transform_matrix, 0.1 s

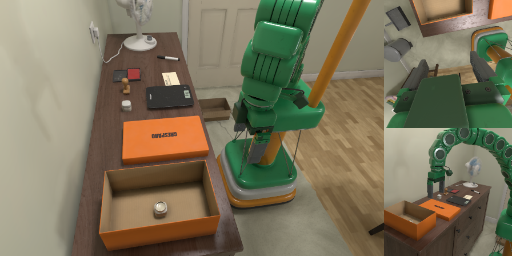R 460 557 300, 0 0 -100, 0 -100 0, 94. Camera 680 931 734, -15 -70 -69, -98 17 4
matrix: 1.000 0.000 0.000 0.460 0.000 -1.000 0.000 0.557 0.000 0.000 -1.000 0.300; gripper: 0.094

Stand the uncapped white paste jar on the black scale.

stay
